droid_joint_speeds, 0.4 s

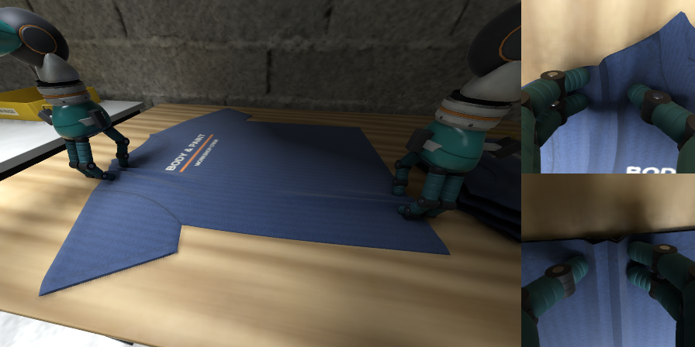R joints 69 61 -76 100 80 -73 -122, 442 -242 18, -1 1 -100, -100 7 1, 31, tips 0 -25 145, 12 23 146, -12 24 146. L joints 64 67 -70 82 -94 73 24, 489 373 18, -1 0 -100, 100 -7 -1, 31, tips 0 25 146, 12 -23 147, -12 -24 147. Torso joints 485. Base. Head 5 38. Camera 194 7 255, 79 7 -61, 9 -100 0

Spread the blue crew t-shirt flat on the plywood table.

[0.00, 0.00, 0.00, 0.00, 0.00, 0.00, 0.00, 1.00, 0.000, 0.042, -0.015, 0.000, -0.036, -0.010, 0.000, -0.035, -0.010, 0.00, 0.00, 0.00, 0.01, 0.00, 0.00, 0.00, 1.00, 0.000, -0.037, -0.014, 0.000, 0.031, -0.010, 0.000, 0.032, -0.010, 0.000, 0.000, 0.000, 0.000, 0.00, 0.00]
